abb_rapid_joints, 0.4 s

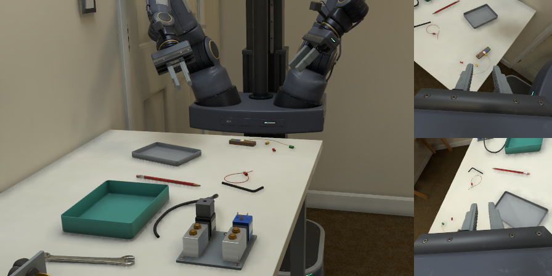R joints 5 15 10 115 46 11 121, 535 -126 971, 66 46 -60, 33 -89 -31, 20. L joints -6 -4 -15 120 32 50 89, 393 165 995, 34 -65 -68, -87 -49 3, 36. Torso joints 426. Camera 1965 296 1249, -93 -24 -28, -24 97 -3
T_ROB_R: MoveAbsJ [5.3,14.9,10.0,114.6,46.3,11.2,121.2], vmax, fine, tool0;
T_ROB_R: g_MoveTo 19.8;
T_ROB_L: MoveAbsJ [-5.7,-3.5,-14.6,120.1,32.4,50.2,89.2], vmax, fine, tool0;
T_ROB_L: g_MoveTo 36.1;
Set_torso [425.7];

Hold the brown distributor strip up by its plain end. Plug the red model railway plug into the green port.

T_ROB_R: MoveAbsJ [-16.2,31.5,-5.5,101.2,41.4,8.3,130.1], vmax, fine, tool0;
T_ROB_L: MoveAbsJ [-6.4,13.5,-12.8,113.5,36.4,50.9,74.4], vmax, fine, tool0;
